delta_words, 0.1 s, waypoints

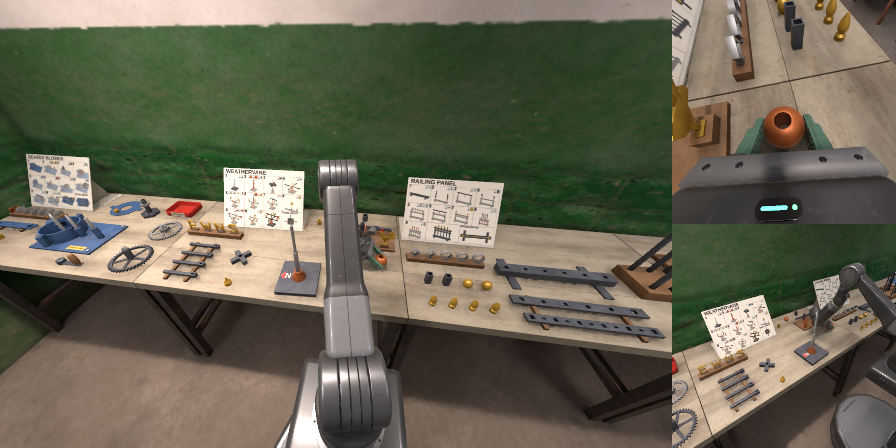R 192 711 663, 71 67 -21, -28 0 -96, 54. Base. Head 7 38. Camera 736, 0 61 79, 100 0 0

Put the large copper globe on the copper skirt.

R up 19 tipaway 0 close 17 B500500500 E499500
